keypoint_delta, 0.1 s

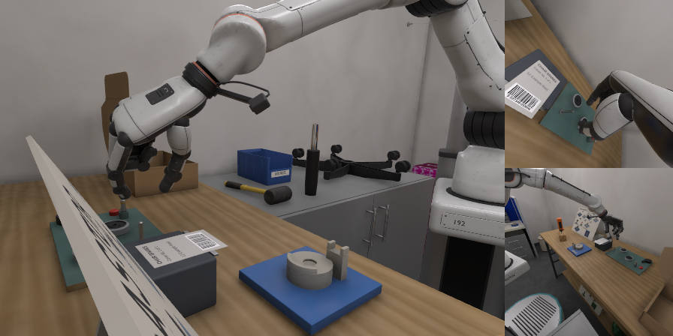R -181 151 531, -23 91 36, -82 2 -58, 28, tips 21 32 177, 22 101 178, 9 61 106, -14 57 94, -30 55 85. Base. Camera 291, 1 21 98, 100 -3 0

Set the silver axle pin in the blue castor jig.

R500507501493499497501498502t500500500i500500500m500500500r500500501l500500500
